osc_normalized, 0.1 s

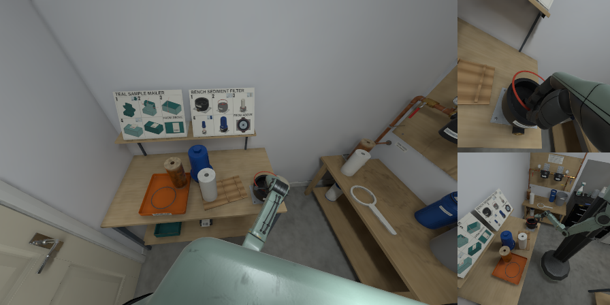R -48 -611 181, 1 0 -100, 1 -100 0, 0, tips 20 45 148, 32 63 150, 8 65 149, -13 51 67. Base. Head -75 46. Camera 51 -78 1020, 19 -67 -72, -96 -27 0

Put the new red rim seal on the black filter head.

[-0.010, 0.000, -0.063, 0.003, 0.005, -0.006, 1.00, 0.000, 0.000, 0.000, 0.000, 0.000, 0.000, 0.000, 0.000, 0.000, 0.000, 0.000, 0.000, 0.000, 0.000, 0.000, 0.000, 0.000]
